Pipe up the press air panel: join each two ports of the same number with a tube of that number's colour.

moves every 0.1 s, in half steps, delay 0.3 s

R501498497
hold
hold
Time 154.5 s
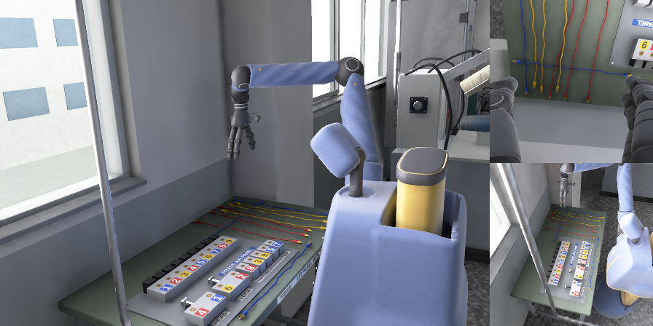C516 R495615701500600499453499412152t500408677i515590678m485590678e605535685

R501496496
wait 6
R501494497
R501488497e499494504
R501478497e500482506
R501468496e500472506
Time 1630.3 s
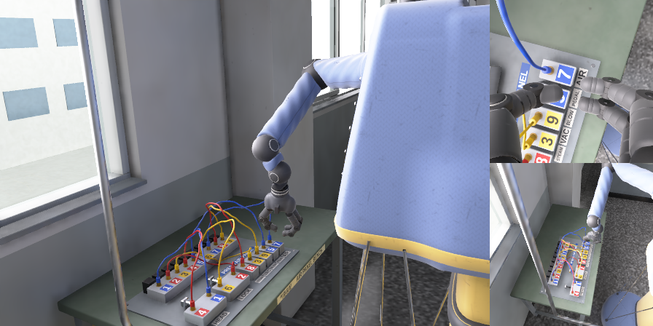C516 R525671612500595531594510469021t500478659i515521660m485521660e571534666

Rt500504507i500487504m500487504
Rt500518506i500509507m500509507
Rt500519504i500526507m500525507
Rt500517501i500528508m500528508
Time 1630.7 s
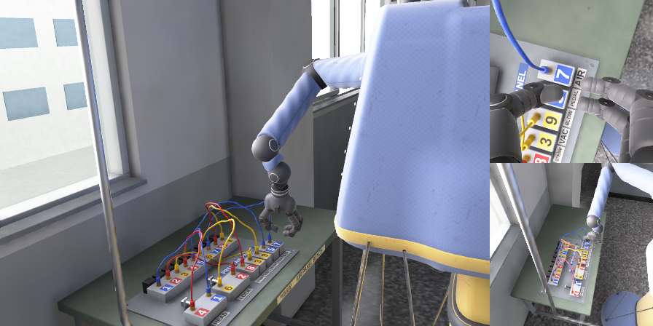C516 R526671612501595531594509468020t500478659i515520661m485520660e571534666

Rt500508501i500524505m500524505
Ri500516504m500516504
Rt500501501i500514503m500514503
Rt500500501i500512503m500511503
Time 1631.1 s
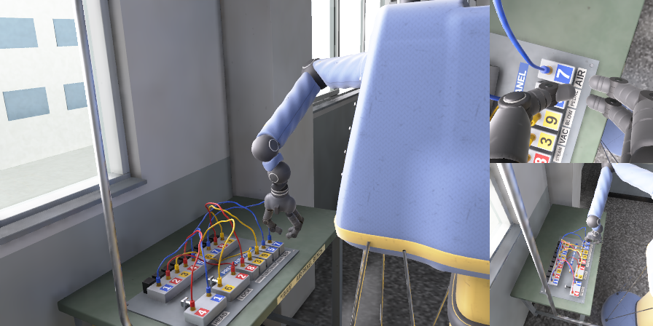C516 R526671612501595531594509468021t500497665i515541671m485541670e571534666

Rt500496504i500510503m500510503
Rt500493507i500510503m500509503
Ri500510502m500509502
Ri500510502m500510502
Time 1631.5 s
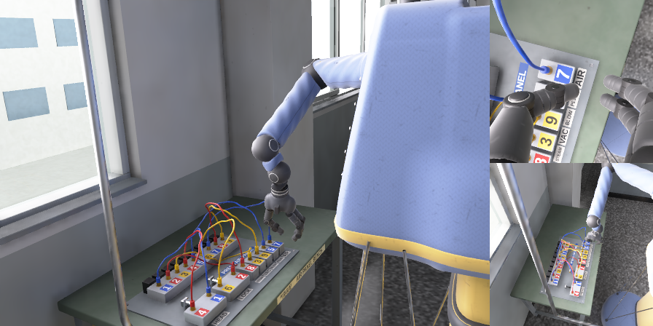C516 R526671612501595531594509468037t500499667i515559675m485558675e571534666

R501494497i500511501m500510501
R501476497496502499500i500511500m500510500
R503452495491504499500i500511499m500510500
R504424492487504498500i500511499m500510500
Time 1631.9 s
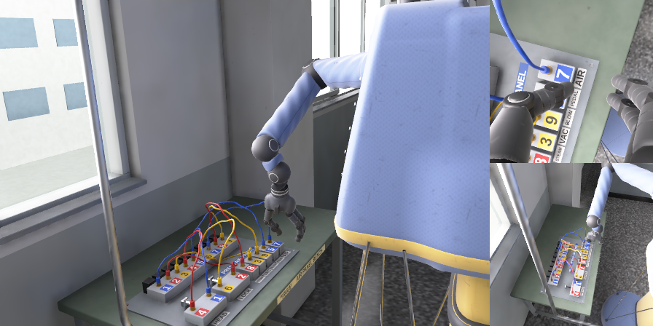C516 R526671612501595531594509468057t500492674i515572678m485571678e571534666

R502402493483506499500i500510498m500510499
R495388497479508498500i500510498m500510498
R480388504478508496500i500510497m500510497e579436513
R448404516480508498500i500509497m500510497e543444503
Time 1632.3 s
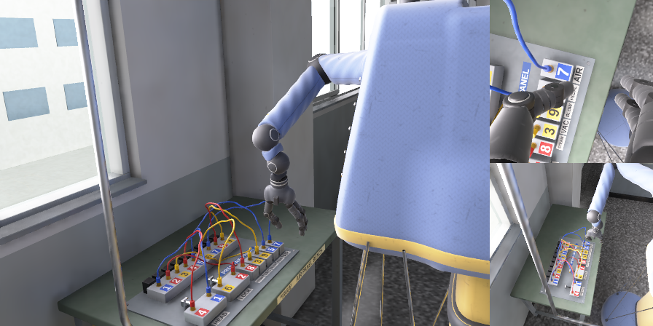C516 R526659611502597523594506465070t500492674i515587677m485584678e583525670

R417426530485508498500i500507498m500509498e508460498
R397456540489506499500i500504499m500506498e470466492
R386478546493504498500e441458485
R383486549497504499500e431468482
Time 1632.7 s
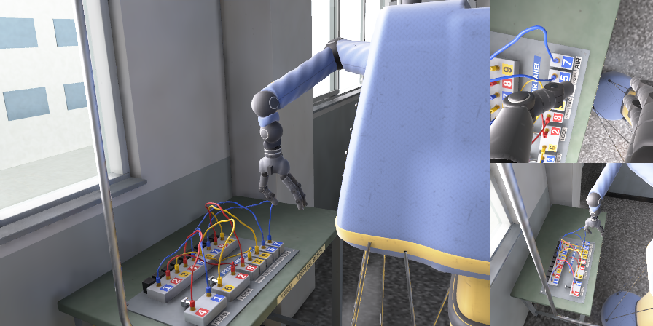C516 R519637614504600508591499459082t500493674i515598674m485596675e591513670

R387488548498504501500e434490483
R389486547499504503500e434496483
R387488548499504503500e428500478
R385490548499504503500e423504474
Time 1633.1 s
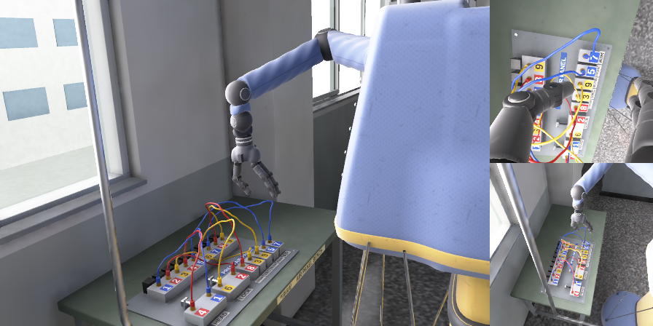C516 R493632624507600503590495456086t500493674i515601673m485600673e576506667

R385488548499504503500e420504471
R383490549499504503500e413506464
R386496544498504501500e407514456
R391512532497504499500e394526447
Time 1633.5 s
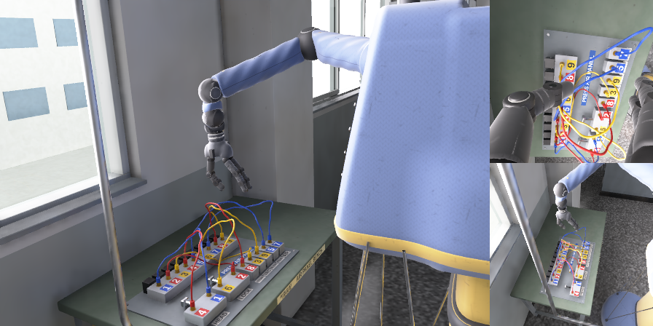C516 R468630635507600499588494453086t500492674i515601673m485601673e559505661

R398532515499502496500
R414558493498502492500
R435578472495502491500
R451584465495500491500
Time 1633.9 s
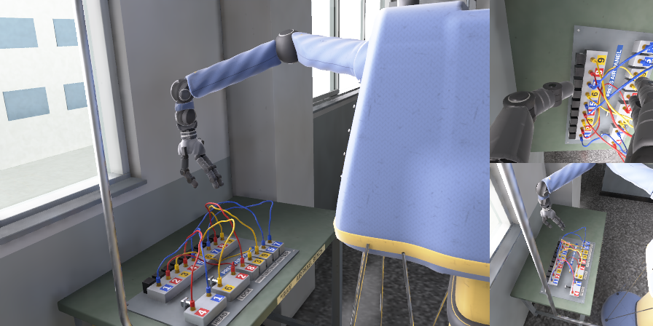C516 R442632644509599495586490451086t500492674i515601674m485601673e535509649

R465586463497500490500
R479582467498500492500
R488576474498500494500
R496572480499500496500
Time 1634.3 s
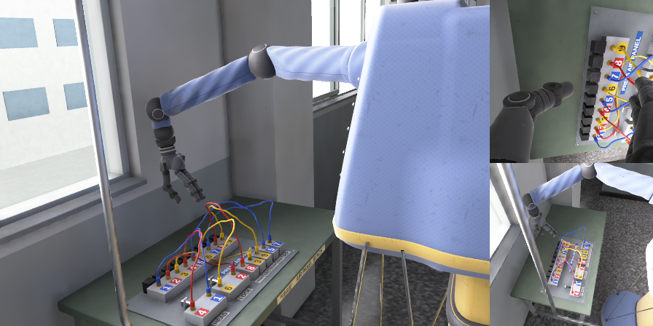C516 R428649638517598490585480451086t500492674i515601674m485601673e514525633

R500566481499500498500
R502554487
R503542489500500500500
R504522492
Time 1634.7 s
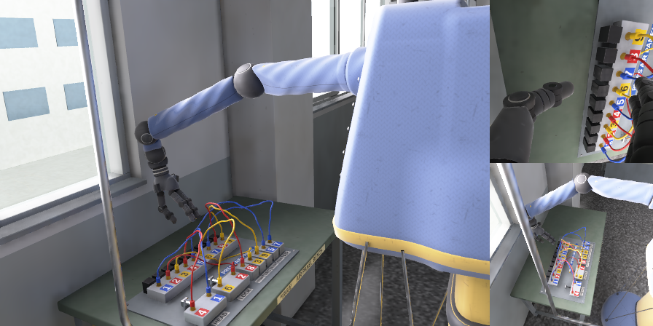C516 R425666633522597487584475451086t500492674i515601674m485601673e506538623

hold
hold
R503496497
hold
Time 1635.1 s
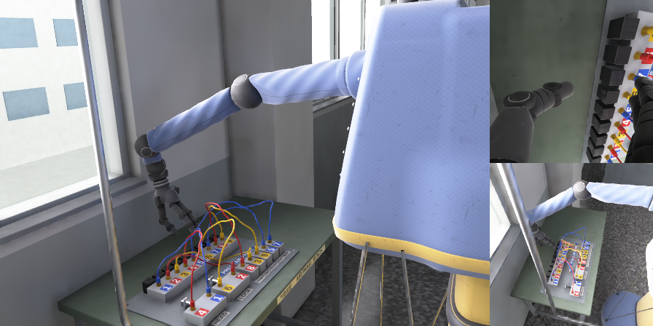C516 R425675632522597487583474451086t500492674i515601674m485601673e505542621

hold
R503496497
hold
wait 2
R518510490
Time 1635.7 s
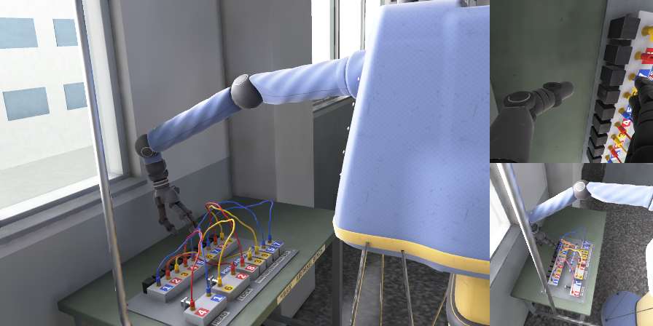C516 R425674632522597487583474451086t500492674i515601674m485601673e505542622

R532524482
R540528479
R537524478
R533516479
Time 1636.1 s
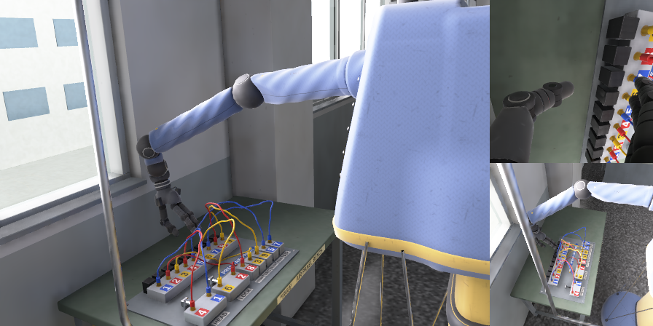C516 R429677630522597487583474451086t500492674i515601674m485601673e508543625

R528506481499500498500e506502506
R517504486
R507508489
R504510492
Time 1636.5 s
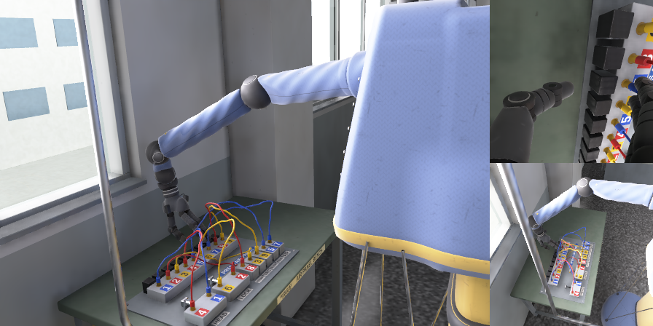C516 R436682626523597487583474451086t500492674i515601674m485601673e513543631

R503510497
R501506497
Ri500498500m500499501
Ri500496501m500498502
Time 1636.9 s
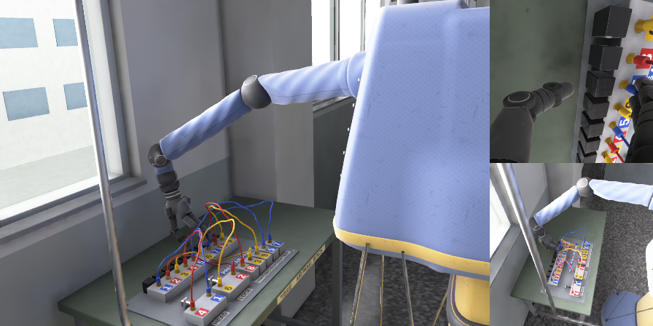C516 R437684625523596487583473452087t500492674i515602673m485601673e513545630

Ri500494502m500496503
Ri500492504m500495504
R501502497i500491505m500494504
R499504498
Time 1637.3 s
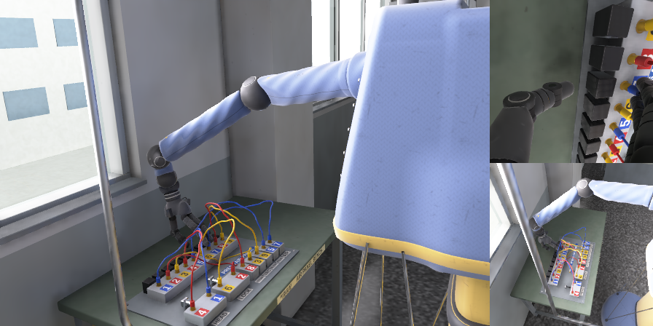C516 R437685625524596487583473452087t500492674i515602672m485602673e512545629

R499506498
R499508498
Ri500506497m500507494
Ri500510495m500511491
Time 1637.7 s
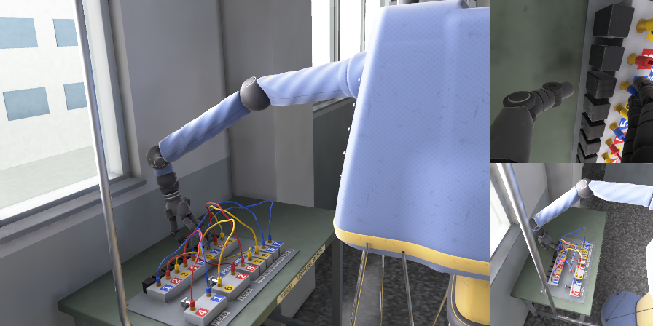C516 R437685625524596486583472452084t500492674i515597675m485600675e512546629

Ri500513493m500511491
Ri500512493m500507493
Ri500508495m500499500
R501492497i500504498m500495503
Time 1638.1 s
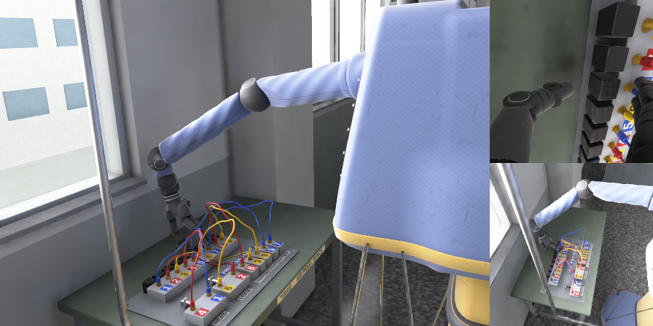C516 R436687625523596487583473452090t500492674i515603672m485607669e512546629

R496484499501500502500
R489472504504500505500
R480464510507500510500
R474460510509500516500i500493503
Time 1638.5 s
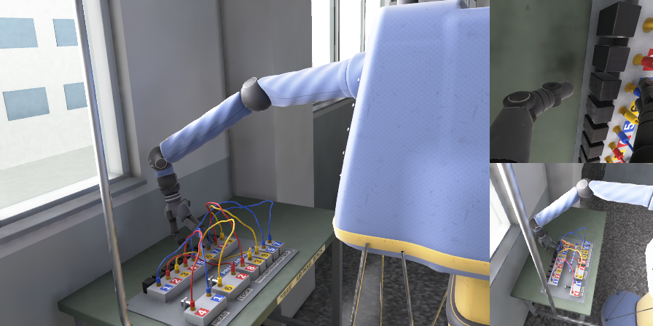C516 R436686626522597488584475451091t500492674i515606671m485606669e513545630

R482462502513500523500
R491460490517498528500
R500462485518500530500
R500462481516500531500
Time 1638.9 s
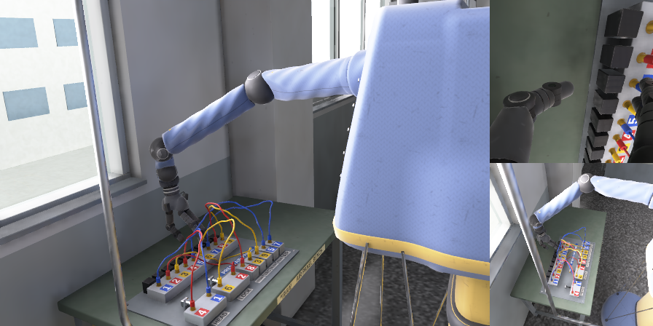C516 R431678628509599496586490450088t500492674i515602673m485604670e520538637

R502464480515500529500
R507470481514502525500
R513480481511500522500
R518490484507500515500
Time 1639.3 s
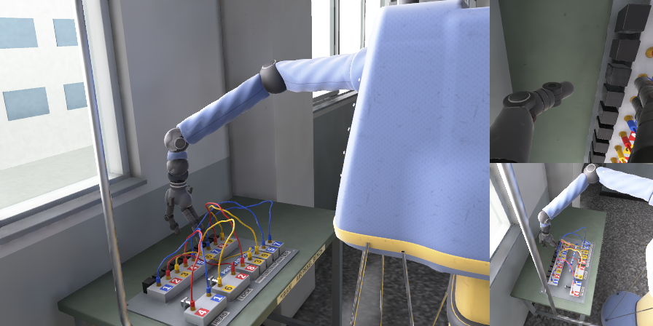C516 R430670625487599509586516451087t500492674i515600673m485604670e533532648

R514494490504500507500
hold
hold
hold
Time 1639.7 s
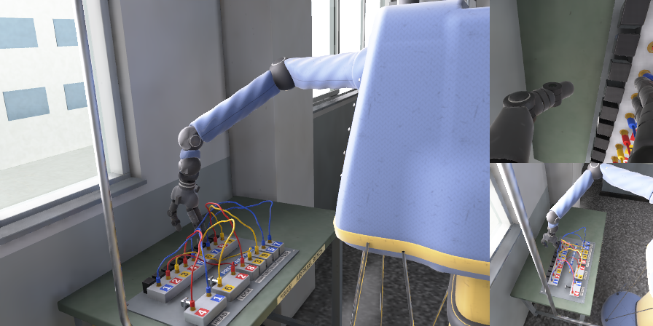C516 R432667623475596515583529452087t500492674i515600673m485604670e540531652

hold
hold
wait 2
R499496496
hold
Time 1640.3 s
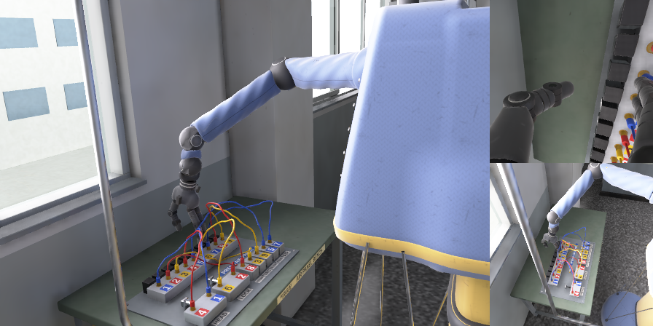C516 R432667623475596515583529452087t500492674i515600673m485604670e540531652

hold
hold
R506498505501508502500e500500500
R511498509501516502500
R511498509500518500500
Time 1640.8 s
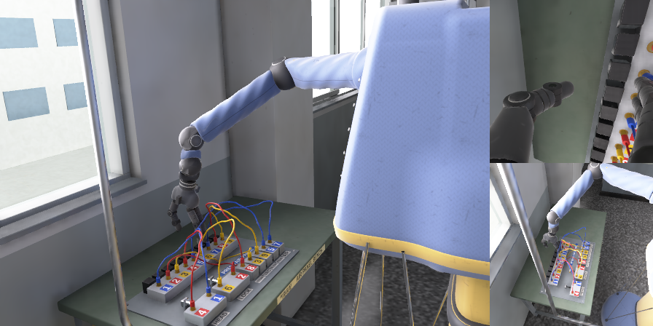C516 R432667622475596515583529452087t500492674i515600673m485604670e539531652

R511500507500516500500
R508502504500510500500
R504504499
R501506497
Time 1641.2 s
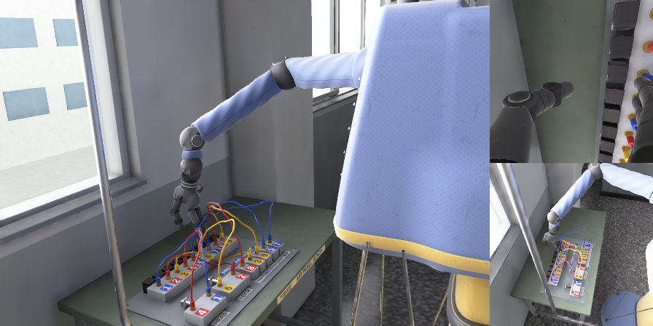C516 R434668625477596518576529442087t500492674i515600673m485604670e540531653

R501508497
R503510497
R503512497
R503510497503500503500
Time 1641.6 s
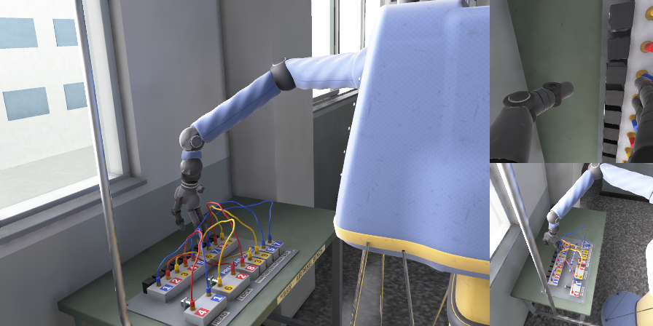C516 R434668626478596517576528441087t500492674i515601673m485604670e540532652

R503510497
hold
hold
hold
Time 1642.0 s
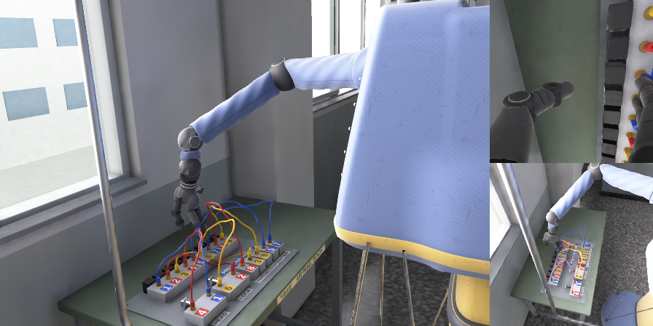C516 R434669625480597517576526441088t500492674i515602672m485604670e539532652

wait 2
R501508497
R499510498
R499512498
R500514500
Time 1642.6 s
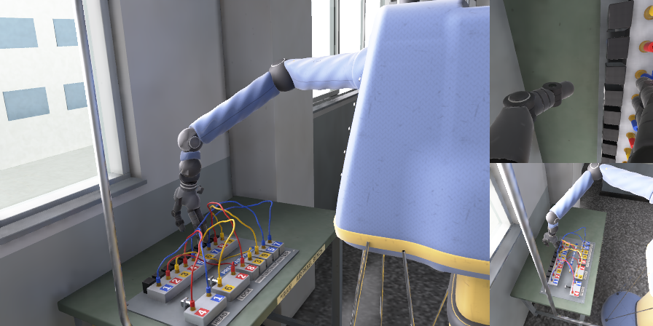C516 R434669625480597517576526441088t500492674i515602672m485604670e538532652

R501516497
R501516497
hold
R503516497
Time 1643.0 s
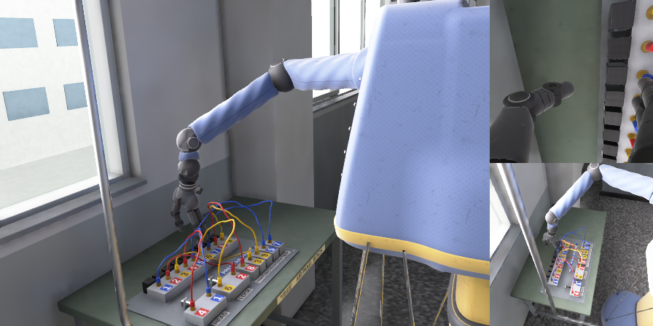C516 R434670626481597516576525441089t500492674i515604671m485604670e537533651

hold
R503514497
hold
R503510497509500514500
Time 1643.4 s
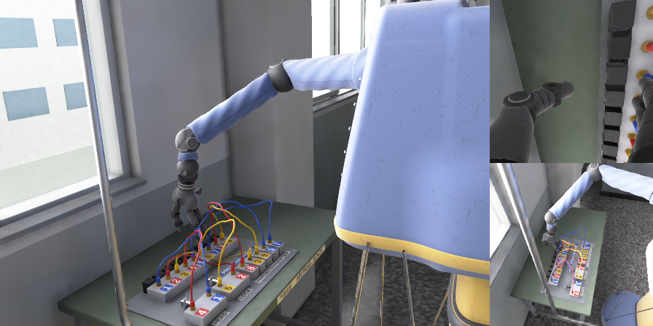C516 R434670626482597516577524440089t500492674i515605671m485604670e537533651

R505508496512500517500
R505506496512500519500
R505508496512500519500
R503508497512500519500
R503510495512500517500
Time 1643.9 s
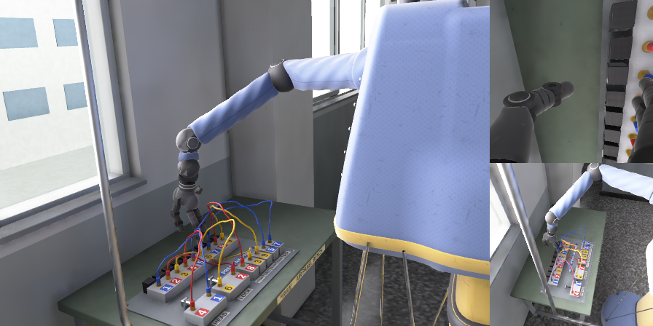C516 R434669626479596518576527441090t500492674i515605670m485604670e538533652

R503512497511500515500
hold
hold
R503504497506500513500
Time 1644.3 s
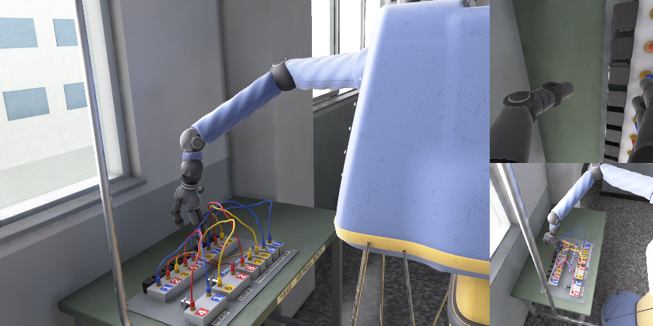C516 R434668625475595521575532442090t500492674i515606670m485604670e539532652

R503494497505500511500
R501486496505498509500
R496480495502496506500
R491482490502494506500i500498501
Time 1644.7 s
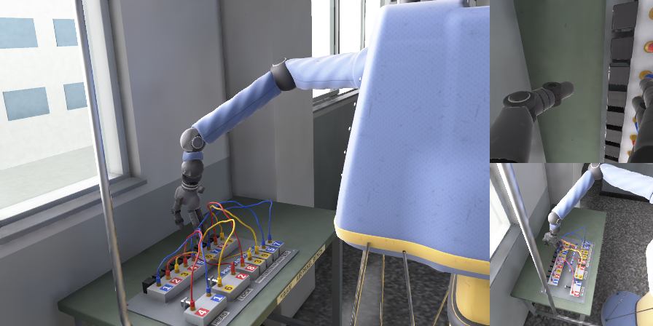C516 R434668626475594522574533442089t500492674i515605671m485604670e540532653

R487490485504490505500e495496497
R492498480503492503500
R496500480501496502500
R500500487
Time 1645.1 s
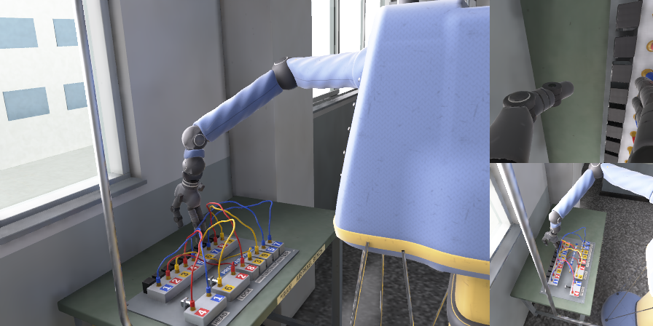C516 R433665624471593522575536445087t500492674i515600673m485604670e541530653

hold
hold
hold
R505498494
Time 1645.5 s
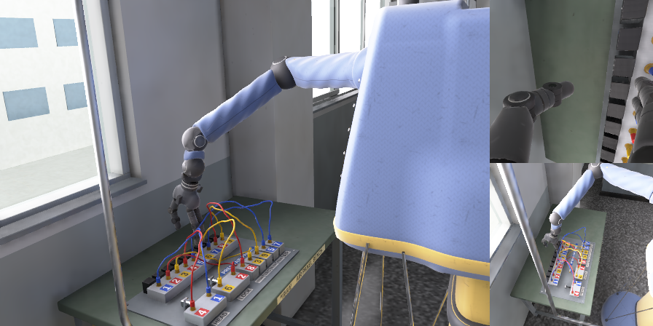C516 R432665622469593521577537448087t500492674i515600673m485604670e540530653

R506500492
R506502492
R505504494
R501508497
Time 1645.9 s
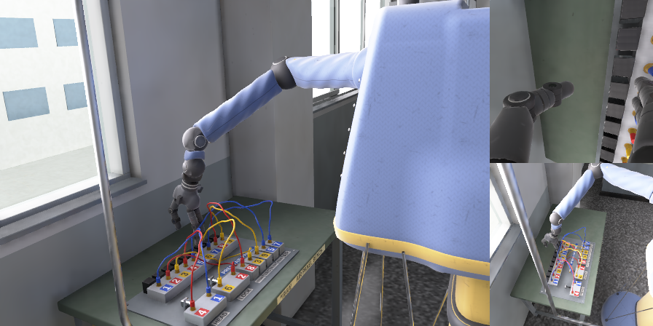C516 R432665621469593521577537448087t500492674i515600673m485604670e540531653

R501510497
R499514498
R499520498
R500524500
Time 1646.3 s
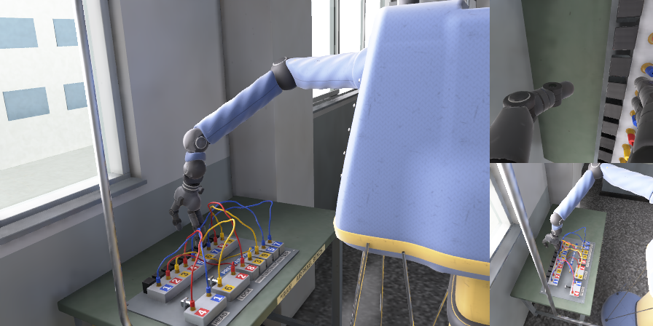C516 R433667621470593521577537448087t500492674i515600673m485603670e540531653

R500526500
hold
hold
Rm500498501
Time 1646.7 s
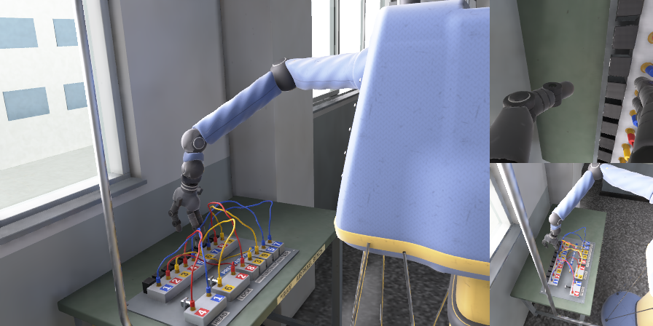C516 R432668621472594518578533447087t500492674i515600673m485604670e539533652

hold
R505516496
R505506496
R505494496
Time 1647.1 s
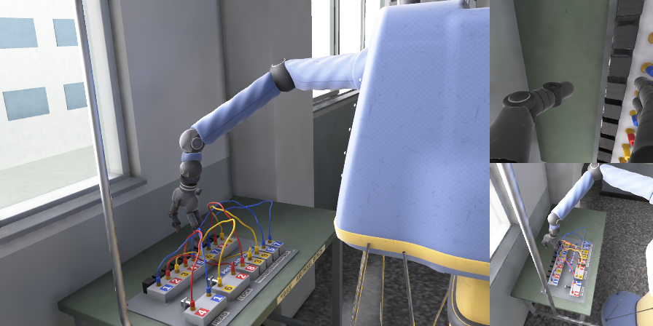C516 R432669621474595517578531446087t500492674i515600673m485604669e539533652

R499484498509498508500
R489478504505498503500
R475484508495496491500e472490484
R462498514487494479500e448498466
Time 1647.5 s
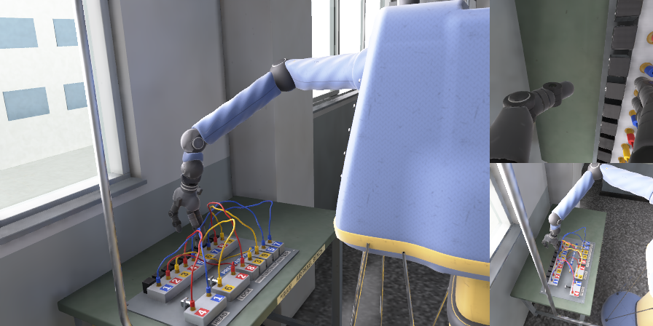C516 R432667621472594519578534447086t500492674i515600673m485603670e540532652

R457506517483492472500e431510452
R455506516482494470500
R464510511483496474500
R473504506488498481500
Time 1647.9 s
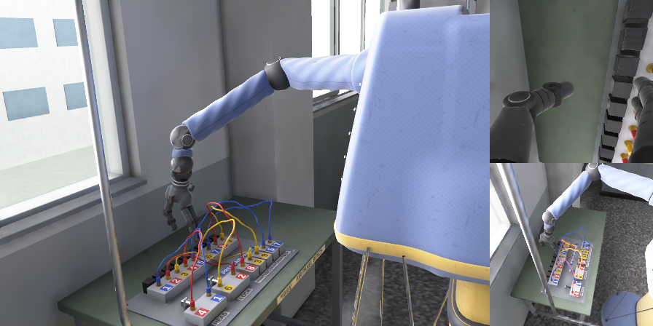C516 R425667624485598510584518449086t500492674i515600673m485603670e530530646

R487496504
R498496501
hold
hold
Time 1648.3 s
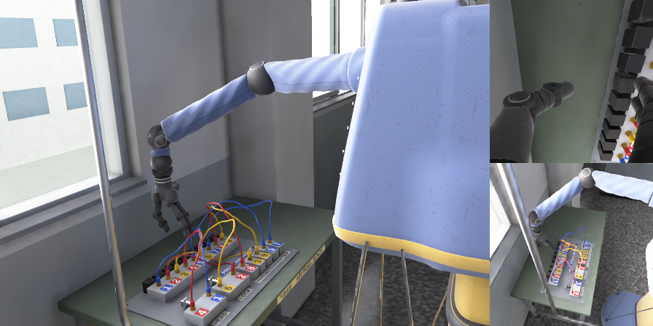C516 R419669626500600500586500450086t500492674i515600673m485603670e518533636

hold
hold
R501500496
R501500496
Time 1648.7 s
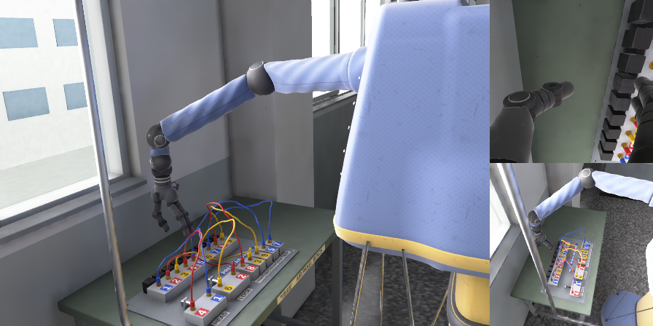C516 R419668627500600500586500450086t500492674i515600673m485603670e518533636

hold
hold
R513492496504502507500
R526488496511504515500
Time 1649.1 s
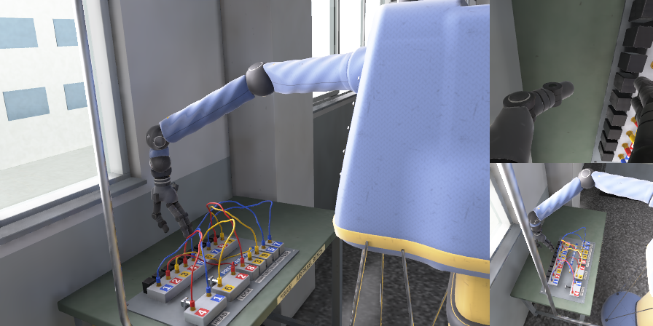C516 R419669626500600500586500450086t500492674i515600673m485603670e518534636

R536482495516508524500
R540478494519510528500
R542478493520512530500
R541480491520512530500
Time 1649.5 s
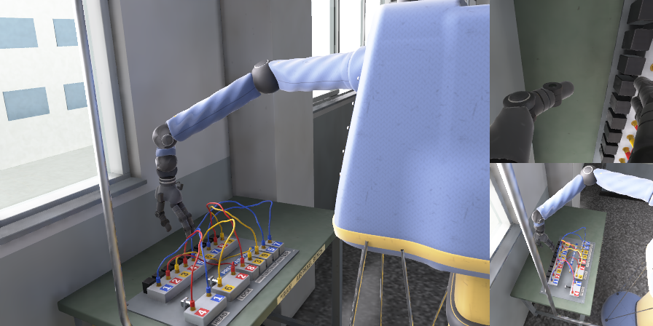C516 R423667626489599508584514447086t500492674i515600673m485603670e528531644

R537486491516510524500e544498528
R532492488514506519500
R529498485510502514500
R525496486508502512500
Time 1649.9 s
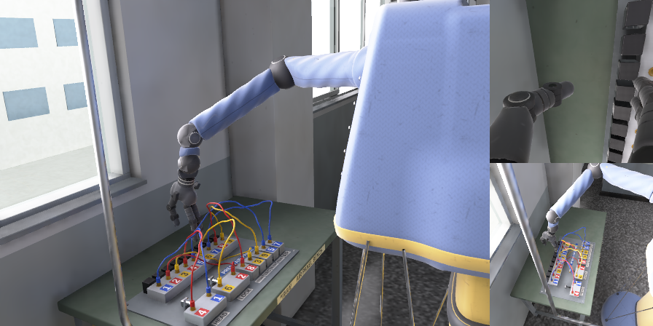C516 R431663626469592524573539444086t500492674i515600673m485603670e541529653

R516504491
R506508494503500501500
R501512497
R499514498
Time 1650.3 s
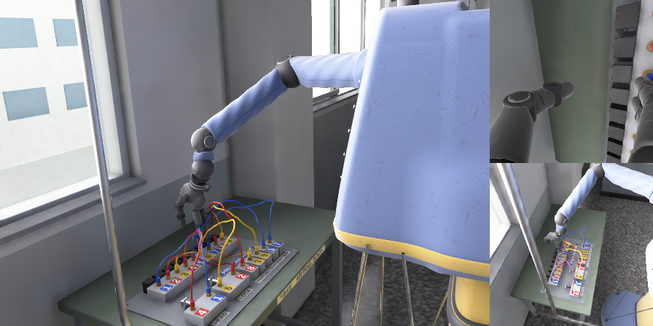C516 R436663624462588530569548446086t500492674i515600674m485603670e545530656

R497514499
R499512498
R499510498
R499508498
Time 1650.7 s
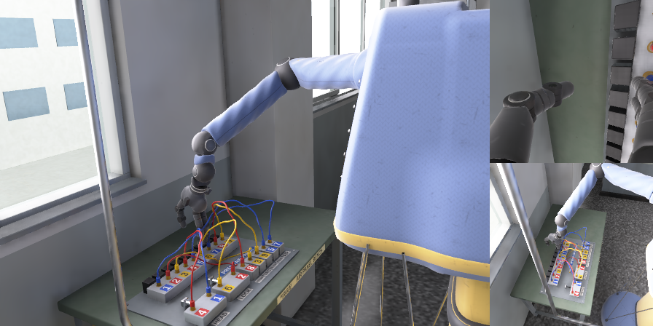C516 R436666624462588530569548446085t500492674i515597675m485603670e544532655

R499504498
hold
hold
hold
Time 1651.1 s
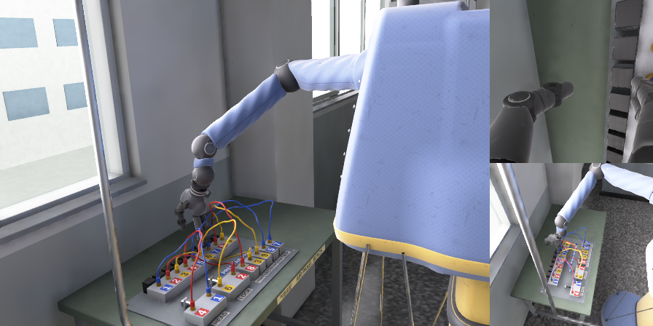C516 R435669624462588531569548446085t500492674i515597675m485603670e543534655

R492492502496500495500
R485486507490500488500
R485480507490500486500
R491480505490500486500
R496484501493500492500
